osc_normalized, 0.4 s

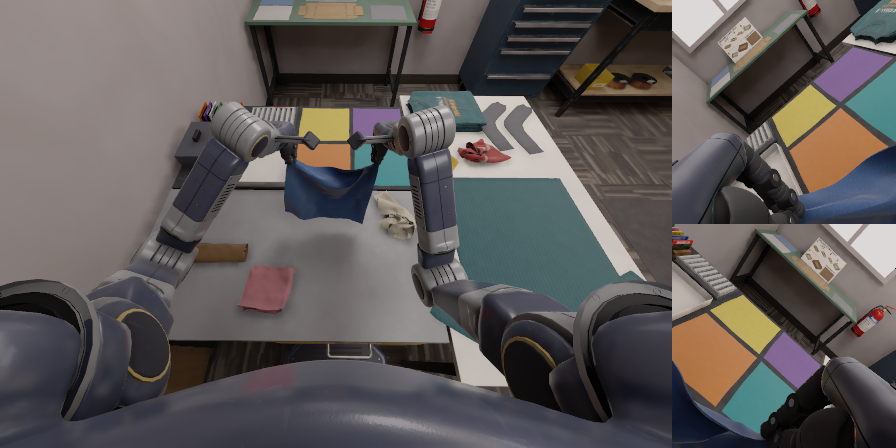R 544 -107 1099, 14 1 -99, 98 11 14, 0, tips 15 42 126, 26 47 124, 6 52 127, -10 43 56, -22 42 51. L 542 117 1098, 14 -2 -99, -98 11 -14, 0, tips 14 -41 124, 22 -45 124, 6 -48 125, -11 -42 56, -22 -42 51. Base. Head 0 60. Camera 101 1 1530, 50 0 -87, 0 -100 0

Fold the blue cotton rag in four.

[0.000, 0.000, 0.000, 0.000, 0.000, 0.000, 1.00, 0.000, 0.000, 0.000, 0.000, 0.000, 0.000, 0.000, 0.000, 0.000, 0.000, 0.000, 0.000, 0.000, 0.000, 0.000, 0.000, 0.000, 0.000, 0.000, 0.000, 0.000, 1.00, 0.000, 0.000, 0.000, 0.000, 0.000, 0.000, 0.000, 0.000, 0.000, 0.000, 0.000, 0.000, 0.000, 0.000, 0.000, 0.000, 0.000, 0.000, 0.000, 0.000]
